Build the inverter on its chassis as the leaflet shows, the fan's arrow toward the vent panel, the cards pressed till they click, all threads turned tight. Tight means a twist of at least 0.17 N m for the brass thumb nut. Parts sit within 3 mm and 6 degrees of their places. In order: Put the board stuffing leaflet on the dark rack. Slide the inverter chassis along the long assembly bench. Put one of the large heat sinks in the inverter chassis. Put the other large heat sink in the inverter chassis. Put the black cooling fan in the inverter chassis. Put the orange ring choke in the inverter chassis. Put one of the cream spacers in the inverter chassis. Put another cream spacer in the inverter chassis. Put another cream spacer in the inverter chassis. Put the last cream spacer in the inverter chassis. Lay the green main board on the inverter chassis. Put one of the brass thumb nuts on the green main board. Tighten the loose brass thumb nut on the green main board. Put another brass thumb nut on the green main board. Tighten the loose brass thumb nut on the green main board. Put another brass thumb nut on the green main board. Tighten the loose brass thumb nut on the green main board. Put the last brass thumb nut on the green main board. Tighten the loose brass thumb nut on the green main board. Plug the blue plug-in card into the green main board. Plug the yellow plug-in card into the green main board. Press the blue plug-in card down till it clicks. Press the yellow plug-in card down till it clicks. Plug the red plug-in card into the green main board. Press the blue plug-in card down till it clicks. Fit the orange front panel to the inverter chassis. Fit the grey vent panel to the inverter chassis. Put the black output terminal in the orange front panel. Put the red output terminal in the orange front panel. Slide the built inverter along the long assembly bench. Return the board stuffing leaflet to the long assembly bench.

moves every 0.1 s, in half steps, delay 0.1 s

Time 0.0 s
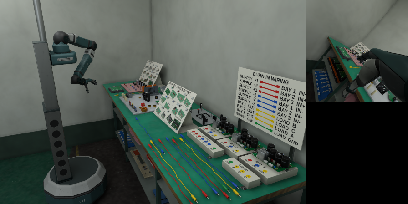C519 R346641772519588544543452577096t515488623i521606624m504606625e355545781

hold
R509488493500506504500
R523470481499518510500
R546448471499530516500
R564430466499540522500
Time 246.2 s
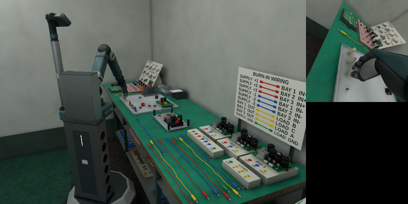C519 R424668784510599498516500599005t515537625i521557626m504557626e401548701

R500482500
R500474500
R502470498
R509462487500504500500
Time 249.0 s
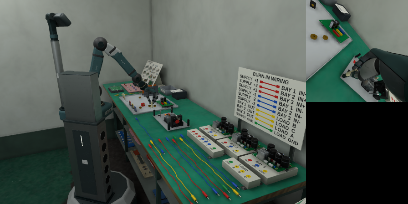C519 R492650680503600491593500536005t515537625i521557626m504557626e405532657

R565498400498526498500t499508497m501496498
R565498400498524500500
R563498400498524500500
R563498400498522500500
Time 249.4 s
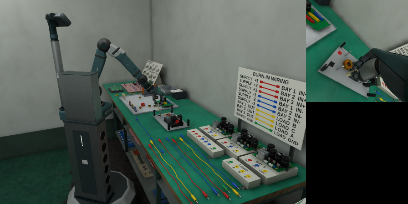C519 R504649661501600491598501519005t515536624i521556626m504557625e412534654

R563498402500522498500
R556498411500518498500
R547498423498514498500
R534500444498510500500
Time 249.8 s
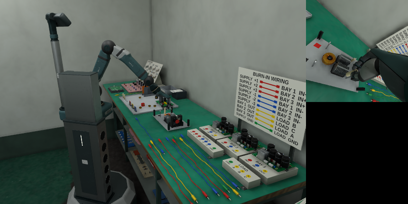C519 R516649643500600491600500504005t515536624i521556626m504557625e420537649

R520500463500506500500
R509500481t500507499i500496499m500497499
R503500492t500506499m500498499
hold
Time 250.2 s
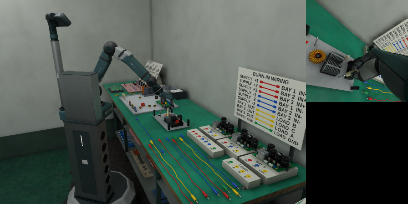C519 R520648636500600490600500500005t515536625i521556626m504557626e424539646

R500500498500500500500
Rm500497499
hold
hold
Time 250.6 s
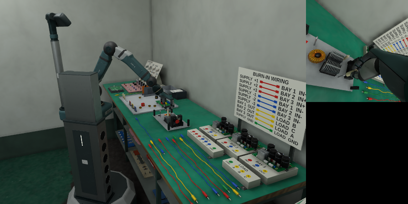C519 R520648636500600490600500500005t515536625i522556626m504557626e424539646

R500504502
R500508502
R500510502
R500512500
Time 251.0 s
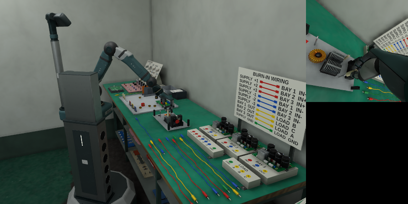C519 R520650636500600490600500500005t515536625i522556626m504557626e425539646

R500512500
R500510500
hold
hold
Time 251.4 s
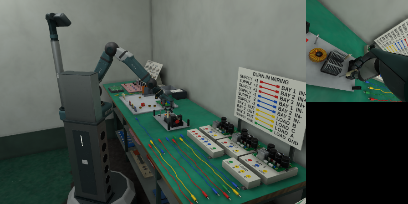C519 R520652636500600490600500500005t515536625i522556626m504557626e426540646

hold
R500516500
R500534500
R500544500
R498544500
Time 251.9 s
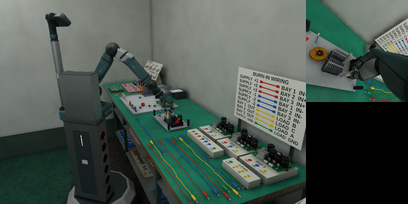C519 R520655636500600490600500500005t514536625i522556626m504557626e428541646

R498540500500500498500
R500536500
R500530500
R500520500
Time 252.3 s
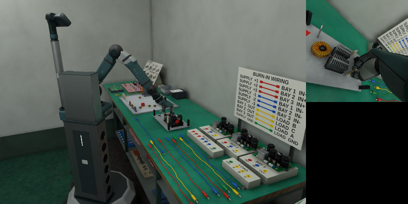C519 R520665636500600490600500500005t514536625i522556626m504557626e434545645

R500510500t501507498
hold
hold
hold
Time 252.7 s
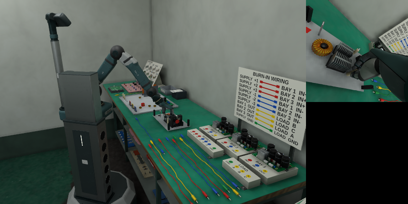C519 R520667636501600490600499500005t515536625i522556626m504557626e435546645

Rt501503499i500498499m500499499
Rt499500500i500499500m500499500
Rt500498500i500502500m500502500
Rt500496500i500504500m500505500
Rt500494500i500508500m500507500
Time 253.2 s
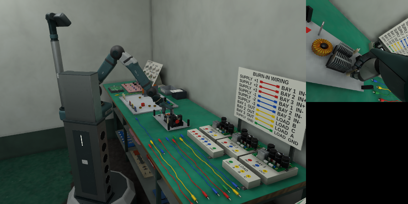C519 R520667636501600490600499500007t515535625i522556626m504557626e435546645

Rt500496500
Ri499503500m500502500
Rt501500499
Rt501501499
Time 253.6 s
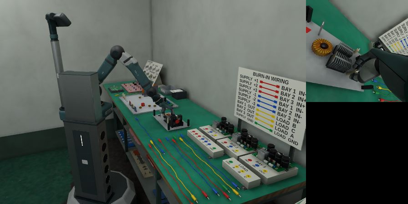C519 R520667636501600490600499500018t515530624i521563626m504563626e435546645

hold
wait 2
R500488500t500496501i500503500m500503500
R498476502t500496501
R493462510500498500500t500497500
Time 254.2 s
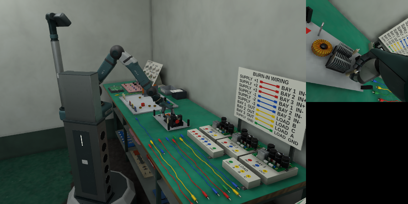C519 R520664636500600490600500500021t515529625i521565626m504565626e434545645

R484454523500496500500
R467456552502492500500
R451466579502486500500
R440482596502482500500
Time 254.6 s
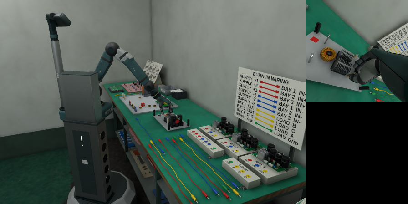C519 R515656644501600491600499504023t515528624i521566626m504566626e427541648

R437494600502480502500
R437500602502478502500
R435500606502476500500
R435500606502476500500
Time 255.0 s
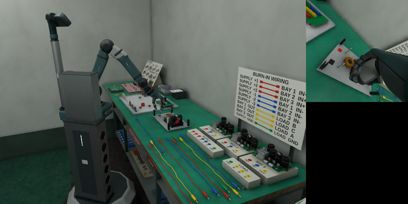C519 R502655664502600492598499520023t515528624i521566626m504566626e417536653

R435500606502474502500
R435500608502474502500
R435500608504472502500
R435500608504472500500
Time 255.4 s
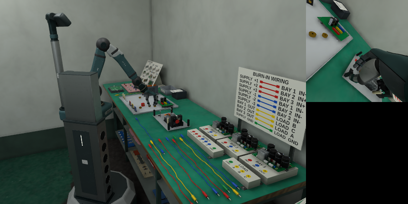C519 R489655685503600493593499538023t515528624i521566626m504566626e410534658

R435502610504470502500
R433502610502470502500
R433500610502470502500
R431500608504470502500
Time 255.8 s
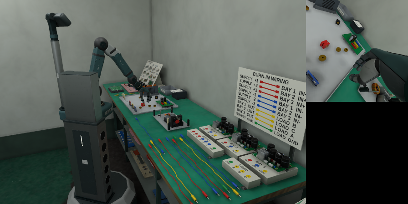C519 R474655709504600495581500559023t515528624i521566626m504566626e404533663

R431500610504470502500
R433500610502470502500
R433500608502470502500
R431500608502472502500
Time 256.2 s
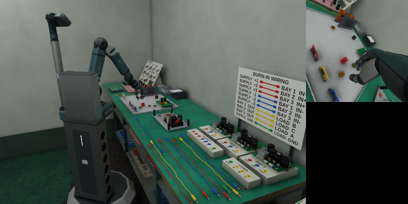C519 R462655727504600497568500573023t515528624i521566626m504566626e403533667

R429500608504472502500
R429500610504474502500
R431500608502476502500
R431500608502476502500
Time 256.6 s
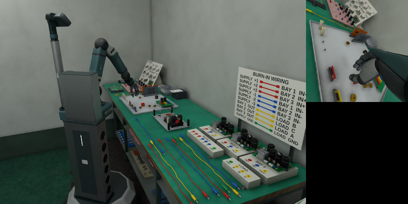C519 R447655751503600499551500586023t515528624i521566626m504566626e402536677

R431500606502478502500
R429500606502478502500
R429502606502480502500
R431504606502482502500
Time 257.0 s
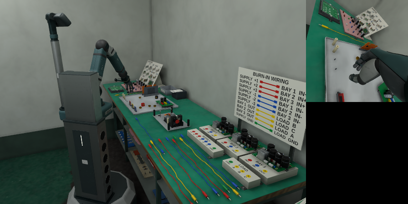C519 R435655770502600499539500592023t515528624i521566626m504566626e402538685

R433508602502484502500
R442514588502486502500
R453522571502488502500
R467522550
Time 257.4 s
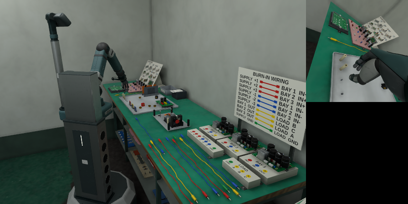C519 R423657789501600500528500596023t515528624i521566626m504566626e400544696

R478518531502496500500
R489510513
R496504504
hold
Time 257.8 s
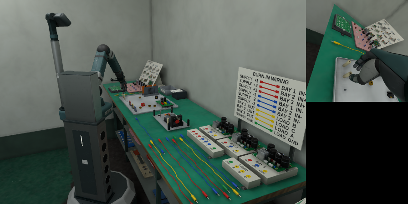C519 R420660795500600500525500597023t515528624i521566626m504566626e399548702

hold
R498500500500500500500
hold
R500500500
hold
R502502500
R502518500
R504534500
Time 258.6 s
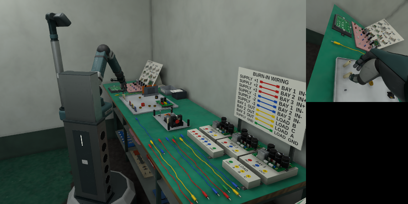C519 R419660795500600500525500597023t515528624i521566626m504566626e399548703

R504538500
R502530500
R500516500
hold
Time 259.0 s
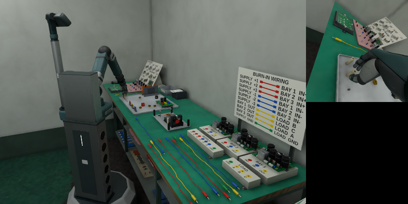C519 R420668795500600500525500597023t515528624i521566626m504566626e400552707

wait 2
Rt500506500i500494500m500494500
R500500500
Ri500493500m500494500
Rt500504500i500493499m500494499
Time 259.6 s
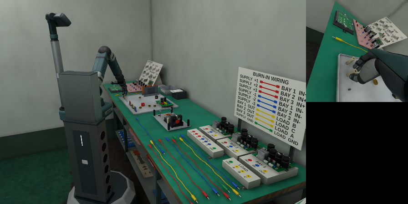C519 R420668795500600500525500597014t515532624i521561626m504561626e400552707

Rt500504500i500493500m500494500
Rt500499500i500499500m500494500
Rm500495500
Rt500503499i500496499m500499499
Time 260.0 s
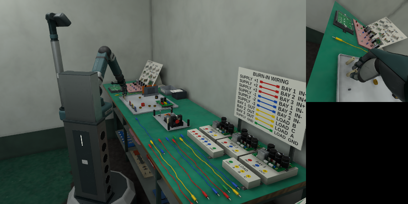C519 R420668795500600500525500597008t515533625i521557626m504556626e400552707

Rt501509498i500493498m500500499
Rt500508498i500494498
Ri500496499
Rt501505499m500499499
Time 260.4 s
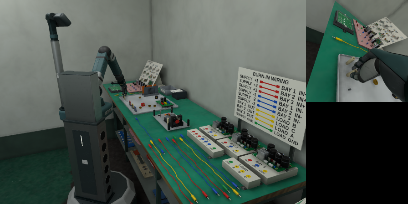C519 R420668795500600500525500597006t514534624i521555626m504555625e400552707

Rm500498499
Rt502505499i499495498
hold
R500496500t502506498
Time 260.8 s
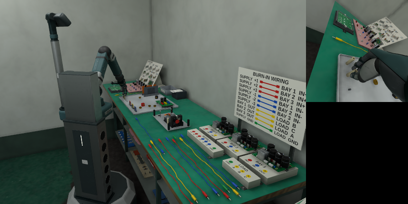C519 R420668795500600500525500597006t515534624i521555626m504555625e400552707

R500488500
R500478500
R500472500
R509472491500502500500
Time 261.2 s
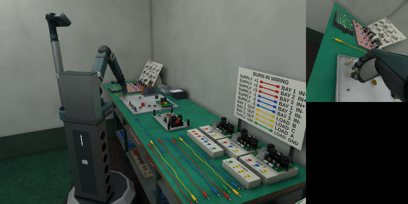C519 R420665795500600500525499597005t515534624i521555626m504555625e400551705

R524476476500506500500
R543482455500512502500
R560486436500516500500
R573490423498518500500t501507499
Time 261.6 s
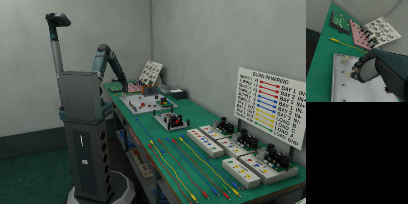C519 R426660788500600501531500595005t515534624i521555626m504555625e402545698

R580492419498520500500i500494498
R580492417500522500500t501507498
R580492417500524500500
R582490417498524500500
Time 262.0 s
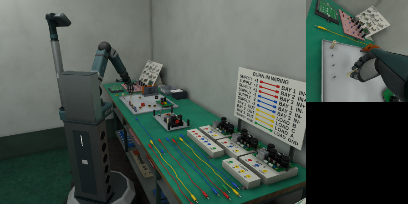C519 R441658771500600501545499589005t515535624i522555626m504555625e405541689

R582490417498524500500
R582492415498524500500
R582492415500524498500
R584492415500526498500
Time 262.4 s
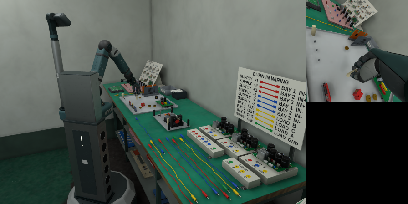C519 R457656754500600500560500580005t515535624i522555626m504555625e408538680

R582490415498526500500
R582490415498526500500
R584490413498526498500
R582492413498526498500
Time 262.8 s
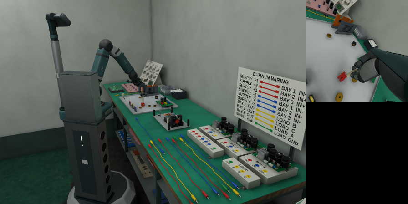C519 R474654737500600501574500567005t515535624i522555626m504555625e411537674

R582492413498526500500
R582492413500526500500
R582490413500526498500t502507499i499493498
R582490413500524500500
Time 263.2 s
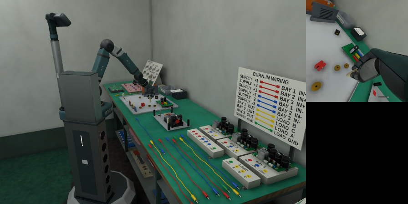C519 R488653722500600500584500554005t515535624i522555626m504555625e414537670

R582492413498524500500
R582492413498524500500
R582490413500524498500
R580490413500522498500
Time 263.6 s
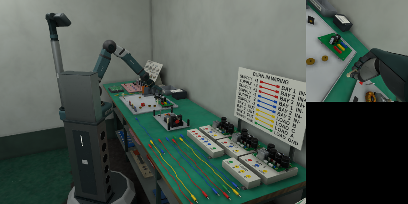C519 R504651705499600500592500538005t515535625i521555626m504555625e420538666

R580490413498520500500
R576492417498518500500
R567492426500516498500
R550494441500514498500t503508498i499494498
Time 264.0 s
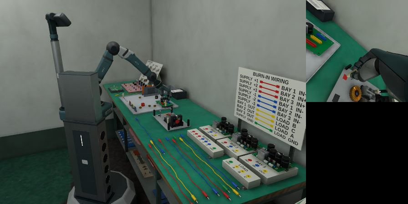C519 R520649688499600500597501524005t515535625i521555626m504555625e427541661

R535496460500510500500
R522498475
hold
hold
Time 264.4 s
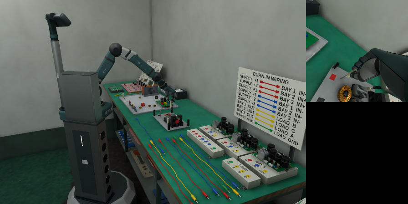C519 R529648679500600500599500516005t515535625i521555626m504555625e431543659

hold
hold
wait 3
R500506504
R502510506
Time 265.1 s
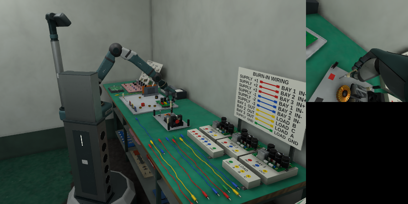C519 R529648679500600500599500516005t515535625i521555626m504555625e431543659

R502508506500498498500
R500504502
R500504500500500500500
R500508500
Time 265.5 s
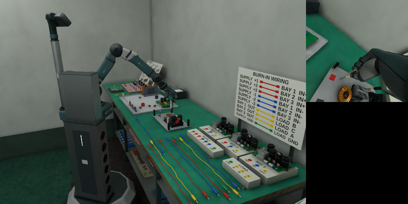C519 R529650680501600500599499517005t515535625i521555626m504555625e432544659

R500512500
R500510500
R500506500
hold
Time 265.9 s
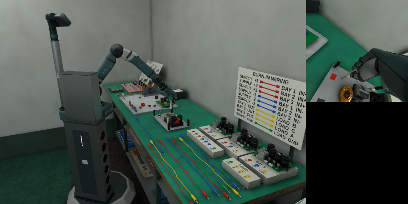C519 R529652680500600500599500517005t515535625i521555626m504555625e433544659

hold
hold
R500516500
R500532500
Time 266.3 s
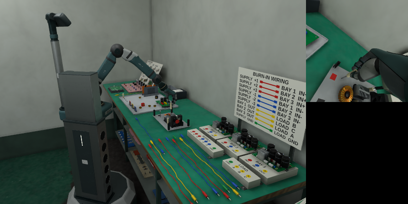C519 R529652680500600500599500517005t515535625i521555626m504555625e433545659

R500542498
R498546498t500507497m501499500
R500548500
R502540500
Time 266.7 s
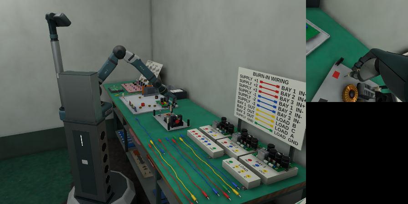C519 R529662680500600500599500517005t517535624i521553626m504556626e438548660

R500528498
R500520498
Rt498507498i500496498
hold
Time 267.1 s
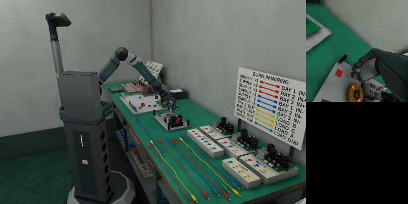C519 R529667680500600500599500517005t517535624i521553625m504556626e441551661

hold
Rt499504499i499498499m500499499
Rt501500500i499500500m500499500
Rt501498500i500502500m500502500
